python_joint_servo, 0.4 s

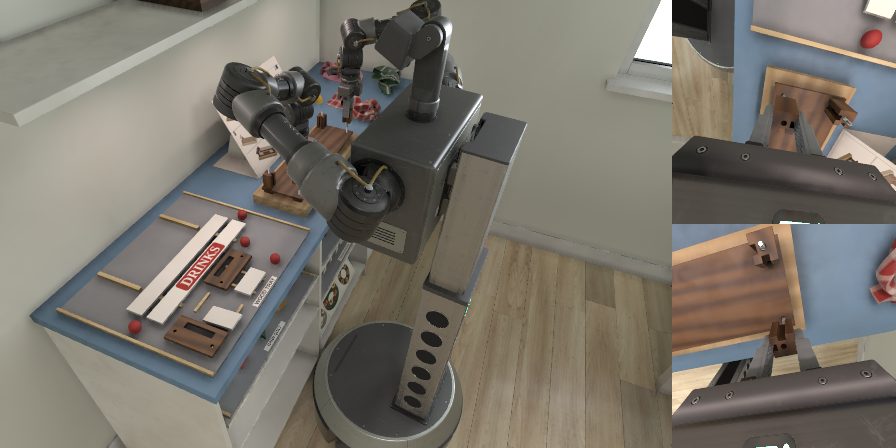R joints 123 61 -133 103 -74 12 -59, 464 -493 144, 0 0 -100, 10 -99 0, 29. L joints 108 -12 -106 95 -69 16 114, 423 -79 143, 1 0 -100, 100 10 1, 29. Torso joints 726. Base. Camera -195 870 948, 34 -66 -67, -88 -48 3
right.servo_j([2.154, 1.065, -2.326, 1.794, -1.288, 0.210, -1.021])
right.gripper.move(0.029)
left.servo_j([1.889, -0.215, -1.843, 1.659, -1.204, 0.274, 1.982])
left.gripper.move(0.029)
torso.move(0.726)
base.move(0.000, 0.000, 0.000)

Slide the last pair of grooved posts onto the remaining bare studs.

right.servo_j([2.041, 1.077, -2.296, 1.782, -1.230, 0.147, -1.024])
right.gripper.move(0.000)
left.servo_j([1.828, -0.233, -1.909, 1.644, -1.156, 0.214, 1.979])
left.gripper.move(0.000)
